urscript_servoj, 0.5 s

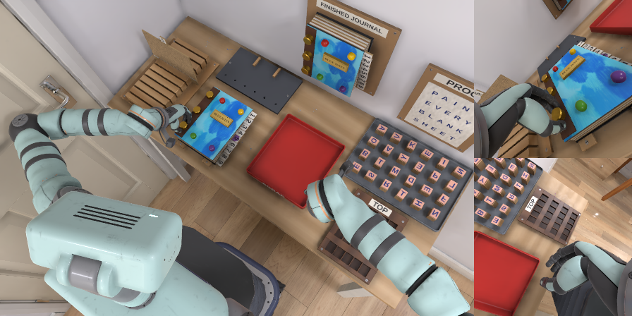R joints 104 79 -89 133 -102 82 -17, 391 -156 168, 28 65 -71, -28 -65 -70, 19, tips 12 24 104, 20 55 105, 5 56 105. L joints 31 79 -33 135 68 -87 93, 419 285 64, -1 0 -100, -100 -5 1, 23, tips 12 -22 104, 20 -58 105, 5 -57 105. Torso joints 242. Base. Camera 163 -223 1029, 24 29 -92, 54 -83 -12
servoj([1.8219, 1.3827, -1.5495, 2.3173, -1.7740, 1.4296, -0.2984]) # right
rq_move(194) # right
set_thumb([0.012, 0.024, 0.104]) # right
set_index([0.020, 0.055, 0.105]) # right
set_middle([0.005, 0.056, 0.105]) # right
servoj([0.5354, 1.3864, -0.5796, 2.3624, 1.1896, -1.5124, 1.6237]) # left
rq_move(182) # left
set_thumb([0.012, -0.022, 0.104]) # left
set_index([0.020, -0.058, 0.105]) # left
set_middle([0.005, -0.057, 0.105]) # left
set_torso([0.242])
set_base([0.000, 0.000, 0.0000])

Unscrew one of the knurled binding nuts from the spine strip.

servoj([1.8218, 1.3808, -1.5502, 2.3153, -1.7748, 1.4299, -0.2985]) # right
rq_move(192) # right
set_thumb([0.012, 0.023, 0.104]) # right
set_index([0.020, 0.056, 0.106]) # right
servoj([0.5269, 1.4806, -0.5543, 2.0490, 1.9664, -0.9912, -0.2046]) # left
rq_move(172) # left
set_thumb([0.012, -0.020, 0.104]) # left
set_middle([0.005, -0.058, 0.105]) # left
set_base([0.000, 0.000, 0.0001])
